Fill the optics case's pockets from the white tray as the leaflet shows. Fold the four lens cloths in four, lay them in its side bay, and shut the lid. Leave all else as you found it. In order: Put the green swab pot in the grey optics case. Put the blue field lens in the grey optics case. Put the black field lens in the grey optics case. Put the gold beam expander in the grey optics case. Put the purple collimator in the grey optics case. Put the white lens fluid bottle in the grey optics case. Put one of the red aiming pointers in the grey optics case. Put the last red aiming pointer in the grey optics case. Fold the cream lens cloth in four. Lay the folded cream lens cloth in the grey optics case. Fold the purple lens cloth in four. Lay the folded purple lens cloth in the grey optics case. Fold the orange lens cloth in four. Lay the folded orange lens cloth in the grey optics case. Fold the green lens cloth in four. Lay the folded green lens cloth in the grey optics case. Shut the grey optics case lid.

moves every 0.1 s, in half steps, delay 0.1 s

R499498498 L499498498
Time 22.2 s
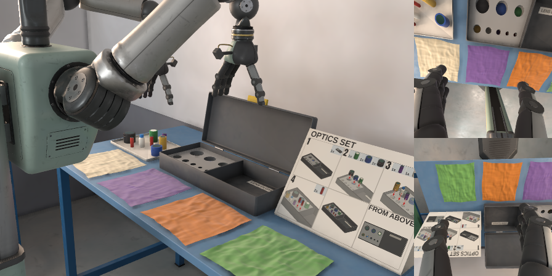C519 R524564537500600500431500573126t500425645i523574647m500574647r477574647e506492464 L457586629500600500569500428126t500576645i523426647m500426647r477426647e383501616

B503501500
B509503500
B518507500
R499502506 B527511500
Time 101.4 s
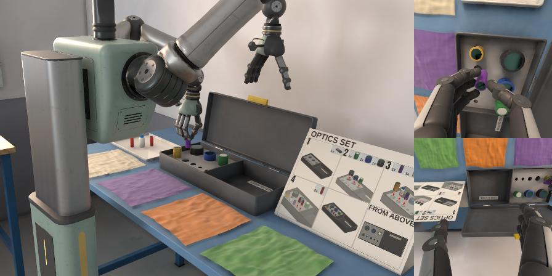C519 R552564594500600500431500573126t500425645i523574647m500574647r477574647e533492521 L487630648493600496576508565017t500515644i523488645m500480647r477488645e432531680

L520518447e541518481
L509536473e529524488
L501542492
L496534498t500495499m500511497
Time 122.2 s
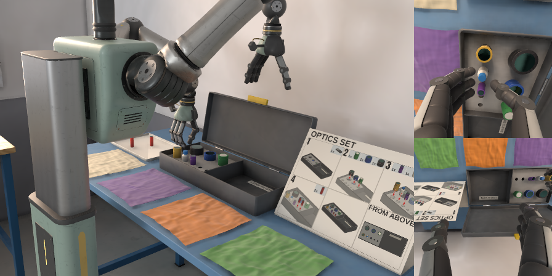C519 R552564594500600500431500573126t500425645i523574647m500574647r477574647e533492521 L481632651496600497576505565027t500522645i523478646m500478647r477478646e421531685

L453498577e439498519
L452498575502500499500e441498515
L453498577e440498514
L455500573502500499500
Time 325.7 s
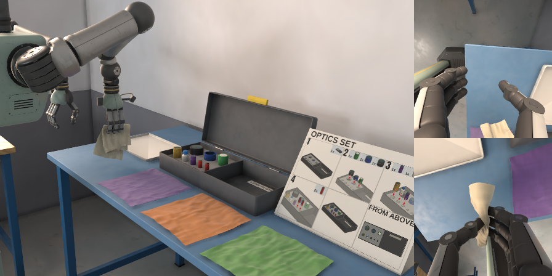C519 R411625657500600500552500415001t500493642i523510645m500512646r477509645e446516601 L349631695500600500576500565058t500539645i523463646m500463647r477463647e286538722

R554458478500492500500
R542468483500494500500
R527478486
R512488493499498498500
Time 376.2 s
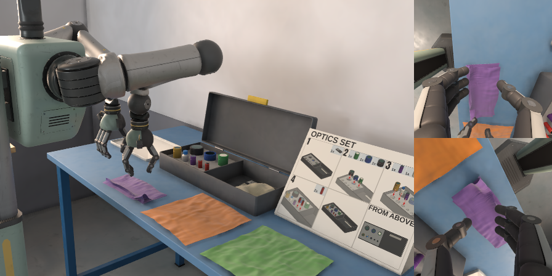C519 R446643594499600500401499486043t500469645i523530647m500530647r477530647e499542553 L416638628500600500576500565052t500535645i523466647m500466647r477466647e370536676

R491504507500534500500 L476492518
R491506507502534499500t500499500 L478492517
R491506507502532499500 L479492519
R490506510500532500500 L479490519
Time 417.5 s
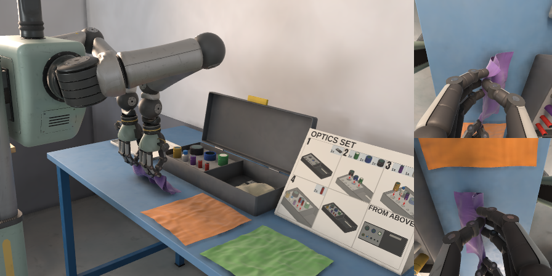C519 R458646595506600505424508435000t500494645i523498644m500510648r477501645e500536549 L435646622506600505576493565000t500507644i523501644m500491647r477499646e388542668

R476522478505500494500 L474524480505500494500
R476524478505500494500 L474524480505500494500
R476524478504500495500 L476524478504500495500
R477522477504500495500 L476522478505500496500
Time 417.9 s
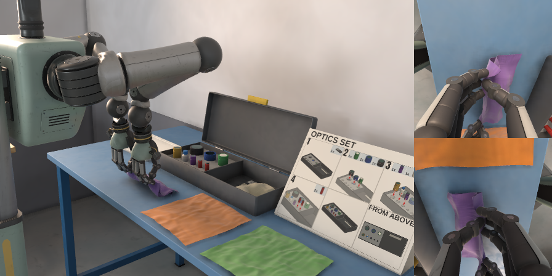C519 R453652590511599509425514435000t500494645i523498644m500510648r477501645e498541555 L429653617511599509575486564000t500507644i523501644m500491647r477499646e391547667

R478524479506500495500 L477522480506500495500
R477524480506500495500 L476524478505500494500
R476524478504500495500 L475524481504498495500
R477520480504500495500 L475520481503500498500
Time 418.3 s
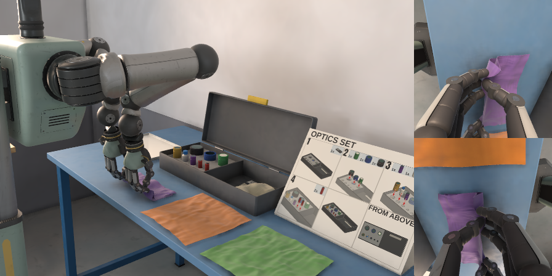C519 R448658586515598512426519436000t500494645i523498644m500510648r477501645e495546560 L424658613515598512574481564000t500507644i523501644m500491647r477499646e395552665

R479516483 L479516483503500498500
R486510485 L486510488
R493504491 L492504493
hold
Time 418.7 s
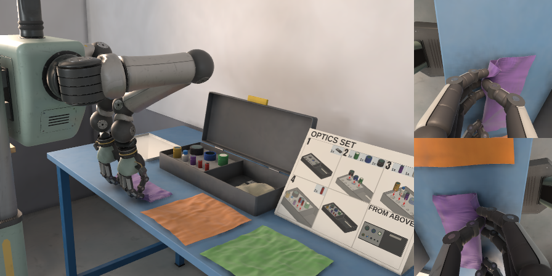C519 R445661583516598513426521436000t500494645i523498644m500510648r477501645e493549563 L422660611516598514574479564000t500507644i523501644m500491647r477499646e397555663

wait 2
R498498497t500510495i500501500m500490496r500498499 L496498498t500491496i500499500m500507497r500504498
R496496495t500506497i500504501m500492497r500501500 L495496496t500495498i500496501m500505498r500500499
R496496495t500497500i500510503m500498499r500507501 L495496496t500503500i500490502m500500499r500492500
R496496495t500498500i500508503m500496499r500505501 L495496496t500502501i500492503m500502500r500494501
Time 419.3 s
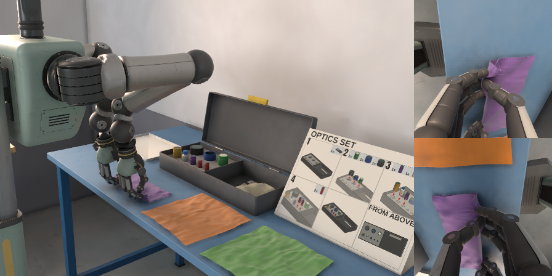C519 R445660583516598513426521436000t500494645i523500644m500510648r477502646e493550563 L421660610516598514574479564000t500507644i523499644m500490647r477498646e398555663

R495496496t500495500i500508502m500499499r500508501 L495496496t500506501i500490502m500499500r500490501
R492498496498500501500t500497500i500503501m500497499r500503501 L495498494498500501500t500504501i500495501m500499500r500496501
R491498495496500505500t500494500i500505500m500501499r500504500 L494498492495500504500t500505500i500495500m500496500r500495500
R490498490495500506500t500499500i500502500m500501499r500501500 L490498490495500506500t500501500i500499500m500499500r500499500
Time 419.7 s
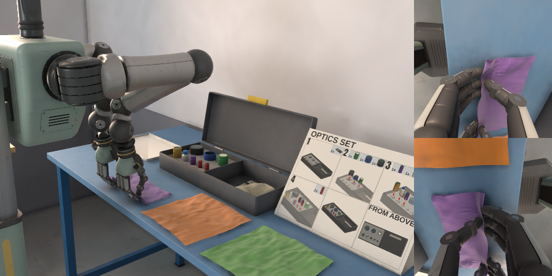C519 R444660582515598513426520436001t500490645i523508647m500509647r477509647e493549564 L420660610515598513574480564004t500511645i523490647m500490647r477490647e398555663

R487500487495500506500t500496500i500504500m500505500r500504500e505496494 L486500488495500506500t500504500i500497500m500496500r500496500e497496502
R481500485493500508500t500499500i500502500m500502500r500501500 L482500483493500508500t500501500i500499500m500499500r500499500
R479498483493500508500t500496500i500505500m500505500r500504500 L481498482492500509500t500504500i500496500m500496500r500496500
R478498482493500508500t500499500i500501500m500501500r500501500 L478498482492500509500t500501500i500499500m500499500r500499500
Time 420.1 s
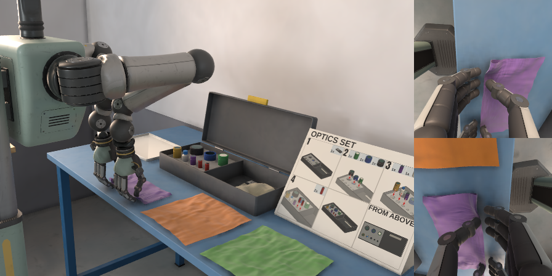C519 R440660579509599508425512435007t500487645i523511647m500511647r477511647e494549562 L417660607509599508575488565010t500514645i523487647m500487647r477487647e397555664

R481494485493500508500t500496500i500504500m500504500r500504500 L482492483493500508500t500504500i500496500m500496500r500496500
R486484488493500508500t500499500i500501500m500501500r500501500 L485484487495500506500t500501500i500499500m500499500r500499500
R491474492495500506500t500496500i500504500m500504500r500505500 L491474492495500506500t500504500i500496500m500496500r500496500
R498466497495500506500t500499500i500501500m500501500r500501500 L498466497495500506500t500501500i500499500m500499500r500499500
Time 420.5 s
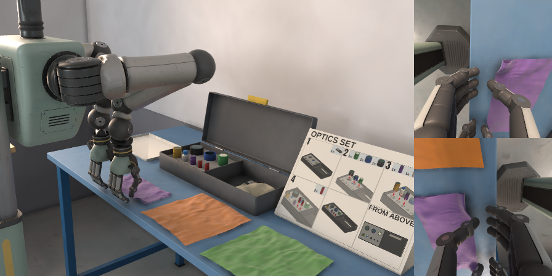C519 R437658576504600503424505435012t500484645i523514647m500514647r477514647e495548560 L413658604504600503576495565015t500517645i523484647m500484647r477484647e395553664

R506460505496500505500t500496500i500504500m500504500r500504500 L508460507496500505500t500504500i500496500m500496500r500496500
R517456515497500502500t500499500i500501500m500501500r500501500 L517456515497500502500t500501500i500499500m500499500r500499500
R527456525497500502500t500496500i500504500m500504500r500504500 L527456525497500502500t500504500i500496500m500496500r500496500
R534460532t500499500i500501500m500501500r500501500 L534460532t500501500i500499500m500499500r500499500
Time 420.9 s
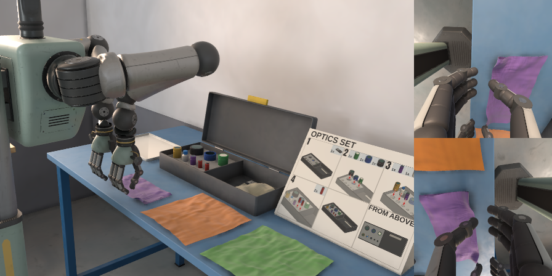C519 R439649578501600500424501435018t500481645i523517647m500517647r477517647e498540554 L416649606501600500576499565020t500520645i523481647m500481647r477481647e391546667

R538464533t500496500i500504500m500504500r500504500 L538466533t500504500i500496500m500496500r500496500
R540472532t500493500i500506500m500507500r500506500e506470478 L539472531t500507500i500494500m500494500r500494500
R535480529t500490500i500510500m500510500r500510500e502478486 L535480529t500510500i500491500m500491500r500491500
R526488523t500488500i500511500m500511500r500511500e501492492 L526488523t500512500i500489500m500489500r500489500
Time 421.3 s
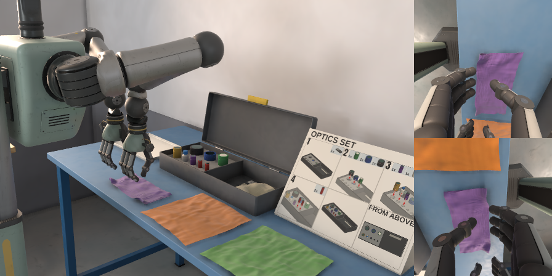C519 R448642586500600500424500435028t500477645i523522647m500522647r477522647e500534549 L424642613500600500576500565030t500524645i523476647m500477647r477476647e387540669

R513494513t500489500i500511500m500510500r500511500 L514494512t500510500i500491500m500491500r500491500
R504496505m500507500 L505496504i500494500
hold
hold
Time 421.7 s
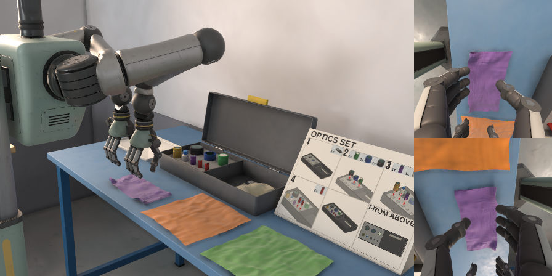C519 R451641588500600500424500435048t500466645i523533647m500533647r477533647e500533548 L427641616500600499576501565049t500534645i523467647m500467647r477467647e387540669

R497500500502508499500 L492498503r500499500
R495502504500518500500t500499500m500501500 L487496510
R493502508500526500500t500496500i500503500m500504500r500503500 L482494516
R493502508500530500500t500498500i500501500m500501500r500501500 L477492520
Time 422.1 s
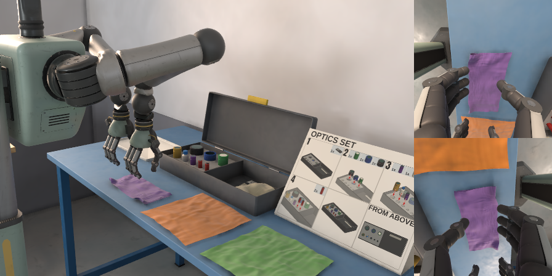C519 R451641589500600500420500440052t500464645i523534647m500534647r477534647e500534549 L426641617500600500576500565051t500536645i523466647m500466647r477466647e386540670

R493502508499534498500t500496500i500504500m500504500r500504500 L475492520
R492502506499534498500t500499500i500501500m500501500r500501500 L476492521e472488509
R492502509500534500500t500496500i500504500m500504500r500504500 L476492521e469490512
R492502509500534500500t500498500i500501500m500501500r500501500 L476492521e465494514
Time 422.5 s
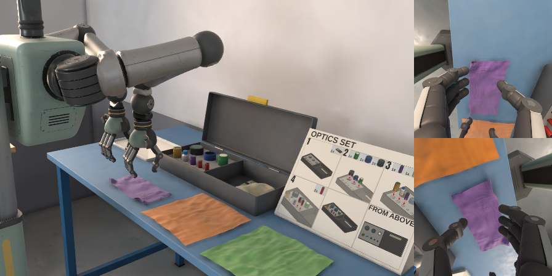C519 R449642591500600500407500464058t500462645i523537647m500537647r477537647e499536551 L421639622500600500576500565052t500536645i523466647m500466647r477466647e377537674

R493502508500534500500t500495500i500504500m500504500r500504500 L476492521
R493502508502534499500t500499500i500501500m500501500r500501500 L477492520
R493504508502534499500t500496500i500504500m500504500r500504500 L477492520
R493504508500532500500t500496500i500504500m500504500r500504500 L477492520
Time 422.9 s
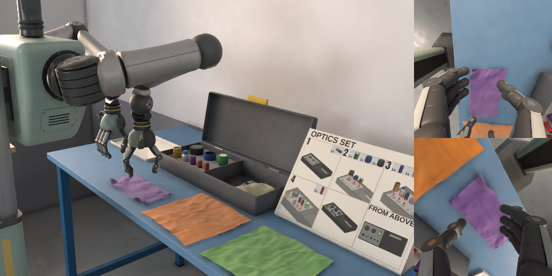C519 R448643593500600500401500490063t500459645i523540647m500540647r477540647e498538553 L416638627500600499576500565052t500536645i523466647m500466647r477466647e369536676

R495504509500534500500 L477492520
R493506511500534500500e494506512 L477492520
R490510510500532500500 L477492520
R491512512500534500500 L475492520
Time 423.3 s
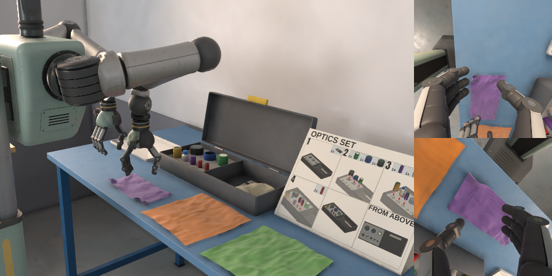C519 R447644596500600500401500515070t500455645i523543647m500543647r477543647e497540556 L411636632500600499576500565052t500536645i523466647m500466647r477466647e361536679

R491512512500534500500 L475490520
R491512512500532500500 L476490518
R491514512501534502500 L478490517
R491516512503534500500 L478490517
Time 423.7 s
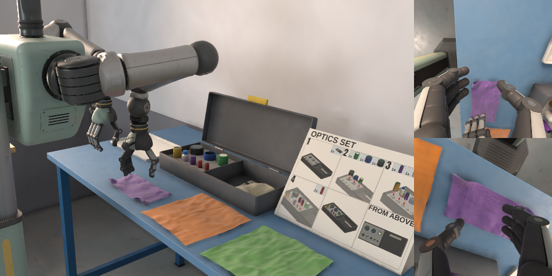C519 R445648599500600500408500540070t500455645i523543647m500543647r477543647e496544559 L406634637500600499576500565052t500536645i523466647m500466647r477466647e353535680

R491516512502534499500 L476490518
R491514512500532500500 L476490518
R491514512500534500500 L476490518
R493514511500532500500e490514513 L478490517
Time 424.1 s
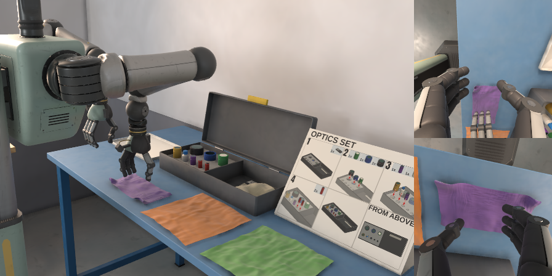C519 R443651602500600500422500562070t500455645i523543647m500543647r477543647e494549561 L401632641500600499576500565052t500536645i523466647m500466647r477466647e344535681

R495510509500526500500e493508511 L483492511e473494498
R495506504500518500500 L488494507503500500500
L494494502
R500500497
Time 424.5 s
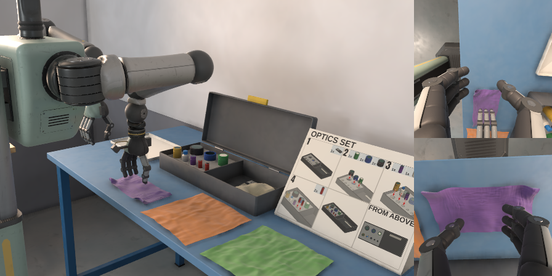C519 R442653604500600500434500575070t500455645i523543647m500543647r477543647e493550563 L397631644500600500576500565052t500536645i523466647m500466647r477466647e339534680

hold
hold
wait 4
R502500496
hold
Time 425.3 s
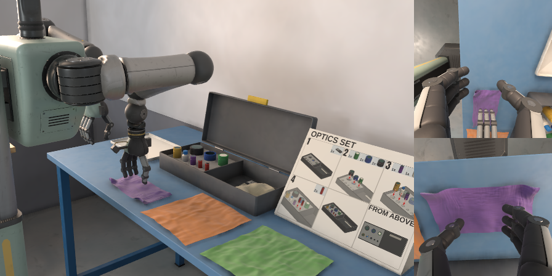C519 R442653604500600500434500575070t500455645i523543647m500543647r477543647e493550563 L397631644500600500576500565052t500536645i523466647m500466647r477466647e340534680

hold
hold
R500504497
R500512497
R499518496
